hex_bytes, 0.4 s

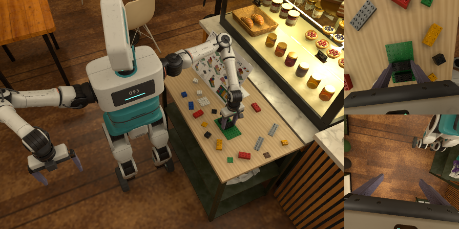R -453 996 457, 0 100 0, 91 0 42, 128. L 311 1326 918, 0 100 0, -90 0 -43, 63. Base. Camera 2146, -1 80 60, 100 2 0

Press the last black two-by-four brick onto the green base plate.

8008008008008008000007F880088E800800800967800800800
